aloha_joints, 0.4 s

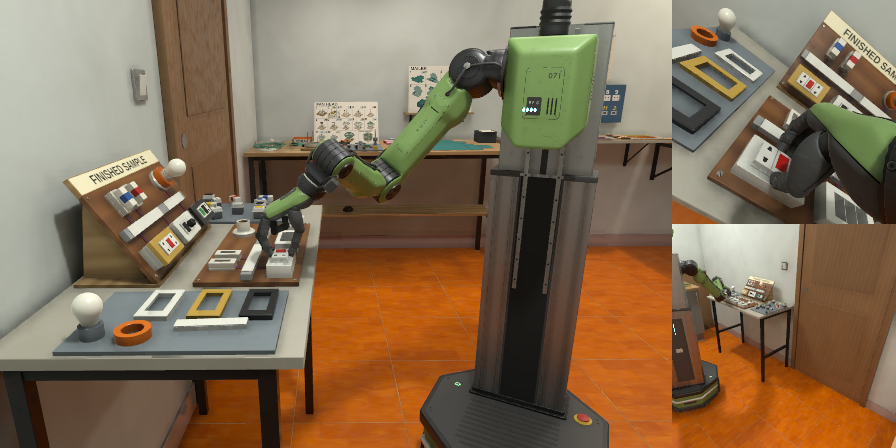R joints 16 34 100 -95 57, 510 -440 855, 2 -4 -100, 49 -87 5, 26, tips 16 27 124, 24 68 125, 6 68 124, -10 43 56. Torso joints 670. Base. Camera 1306 135 1200, -84 -46 -28, -48 88 -1
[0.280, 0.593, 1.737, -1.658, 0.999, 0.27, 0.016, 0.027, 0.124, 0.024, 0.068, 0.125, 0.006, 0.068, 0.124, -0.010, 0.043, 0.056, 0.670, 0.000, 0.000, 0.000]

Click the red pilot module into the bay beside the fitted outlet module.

[0.280, 0.595, 1.745, -1.677, 0.996, 0.11, 0.019, 0.063, 0.109, 0.022, 0.050, 0.119, 0.005, 0.050, 0.118, -0.010, 0.042, 0.056, 0.669, 0.000, 0.000, 0.000]
